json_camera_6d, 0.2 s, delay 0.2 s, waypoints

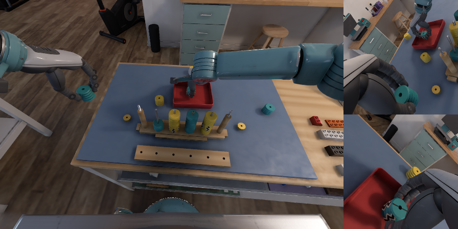R 83 -102 592, 0 56 83, 8 -83 56, 38, tips 15 20 124, 24 74 125, 6 72 125. L -231 -61 370, 0 56 83, -57 68 -46, 28, tips 15 -26 124, 23 -68 125, 6 -69 125. Base. Head 0 56. Camera 473, 0 -56 -83
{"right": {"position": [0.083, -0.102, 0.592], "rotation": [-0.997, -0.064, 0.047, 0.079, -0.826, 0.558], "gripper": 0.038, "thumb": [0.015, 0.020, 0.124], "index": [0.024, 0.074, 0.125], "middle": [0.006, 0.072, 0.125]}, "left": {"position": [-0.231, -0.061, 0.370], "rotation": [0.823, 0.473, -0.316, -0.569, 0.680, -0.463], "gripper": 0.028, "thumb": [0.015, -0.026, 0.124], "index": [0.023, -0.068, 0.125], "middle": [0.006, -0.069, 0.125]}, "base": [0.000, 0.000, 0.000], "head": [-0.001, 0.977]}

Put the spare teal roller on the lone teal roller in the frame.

{"right": {"position": [0.084, -0.103, 0.591], "rotation": [-0.997, -0.064, 0.044, 0.078, -0.827, 0.557], "gripper": 0.044, "thumb": [0.015, 0.017, 0.124], "index": [0.024, 0.076, 0.125], "middle": [0.006, 0.075, 0.125]}, "left": {"position": [-0.231, -0.061, 0.370], "rotation": [0.826, 0.471, -0.309, -0.563, 0.682, -0.467], "gripper": 0.013, "thumb": [0.017, -0.043, 0.119], "index": [0.022, -0.060, 0.123], "middle": [0.006, -0.058, 0.121]}, "base": [0.000, 0.000, 0.000], "head": [-0.017, 0.977]}
